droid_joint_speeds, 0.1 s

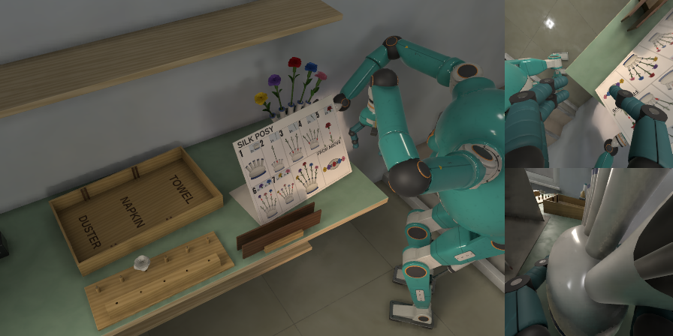R joints 104 62 -102 97 126 28 41, 682 -67 62, 74 65 -17, 67 -69 28, 86, tips 0 -55 145, 12 47 146, -12 49 146. L joints 136 83 -70 123 -56 101 74, 371 198 253, 0 0 -100, 100 0 0, 60, tips 0 39 145, 12 -38 147, -12 -38 147. Torso joints 376. Base. Camera 385 1274 1159, 23 -68 -70, -95 -31 -1

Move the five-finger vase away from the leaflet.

[0.16, -0.50, -0.06, -0.48, 0.34, 0.08, -0.07, 0.43, 0.000, 0.000, 0.000, 0.000, 0.000, 0.000, 0.000, 0.000, 0.000, 0.04, 0.00, 0.02, -0.02, 0.03, 0.03, 0.01, 0.52, 0.000, 0.000, 0.000, 0.000, 0.000, 0.000, 0.000, 0.000, 0.000, -0.012, 0.000, 0.000, 0.00]
